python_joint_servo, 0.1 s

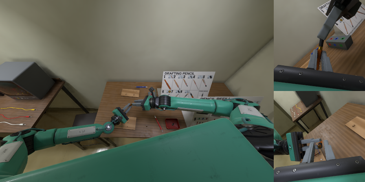R joints 32 57 -69 125 -141 18 -149, 462 -88 177, 43 79 -43, 75 -58 -31, 25. L joints 46 35 -102 112 -63 -39 -110, 468 -46 142, 64 -77 -9, -62 -44 -65, 12. Torso joints 741. Camera 128 -19 746, 60 -15 -78, -24 -97 0
right.servo_j([0.562, 1.001, -1.211, 2.182, -2.456, 0.313, -2.604])
right.gripper.move(0.025)
left.servo_j([0.805, 0.609, -1.781, 1.950, -1.092, -0.689, -1.917])
left.gripper.move(0.012)
torso.move(0.741)

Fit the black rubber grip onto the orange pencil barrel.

right.servo_j([0.638, 1.100, -1.250, 2.271, -2.384, 0.401, -2.622])
left.gripper.move(0.000)
